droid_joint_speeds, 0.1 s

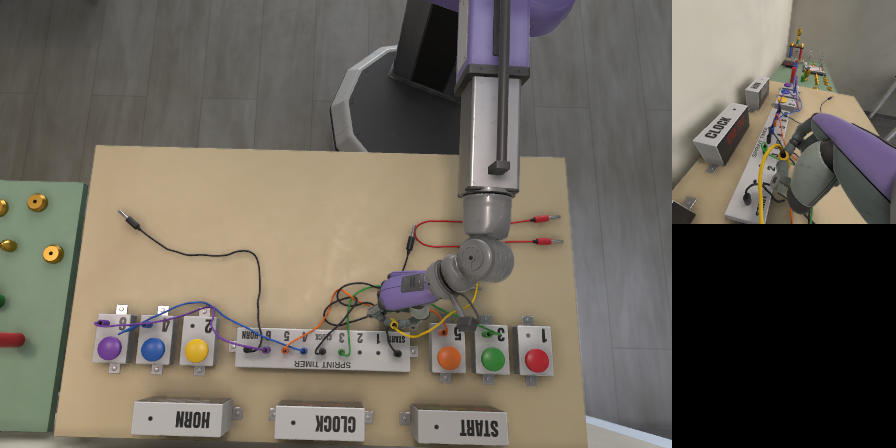R joints -19 84 155 -42 -66 118, 781 126 182, 47 14 -87, 22 -97 -3, 0, tips 19 37 105, 19 59 103, 7 33 70, -8 28 64, -17 31 56. Torso joints 699. Base. Camera 850 41 1120, -21 -9 -97, -38 92 0

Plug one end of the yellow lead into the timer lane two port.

[0.16, -0.28, 0.095, -0.14, 0.55, 0.66, 1.00, 0.000, 0.000, 0.000, 0.000, 0.000, 0.000, 0.000, 0.000, 0.000, 0.000, 0.000, 0.000, 0.000, 0.000, 0.000, 0.000, 0.000, 0.000, 0.00]
